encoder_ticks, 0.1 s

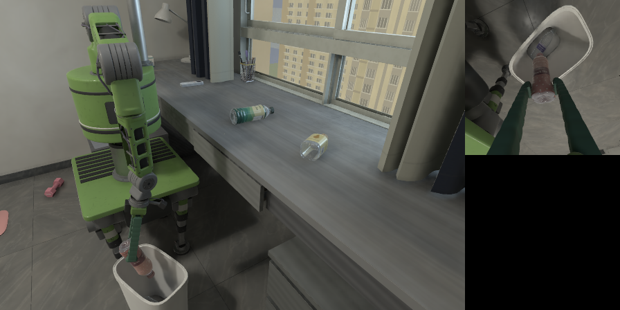R joints 5 95 92 70 -17 29, 461 -126 430, -4 -28 -96, 97 -22 2, 63. Torso joints 12. Camera 1323 -187 1279, -75 45 -49, 52 85 -1
2109,3125,3097,2845,1850,2375,63,12

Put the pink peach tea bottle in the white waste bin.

2107,3195,3022,2783,1847,2370,54,12
